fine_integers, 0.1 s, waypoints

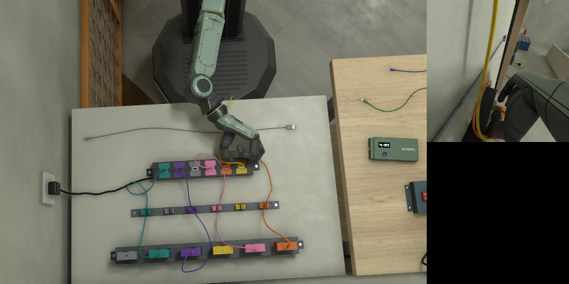R 617 47 891, 92 -3 -39, 6 100 7, 11, tips 23 34 128, 24 77 130, 8 52 90, -14 48 79. Base. Camera 818 -55 2269, -20 1 -98, 5 100 0
61724,4667,89118,1041,19637,322,1144,2284,3431,12834,2367,7723,13021,770,5248,8957,-1373,4826,7938,0,0,0

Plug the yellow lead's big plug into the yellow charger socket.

61856,4638,89225,1004,19603,285,1115,2295,3438,12846,2330,7706,13016,740,5288,8925,-1375,4854,7882,26,0,-1
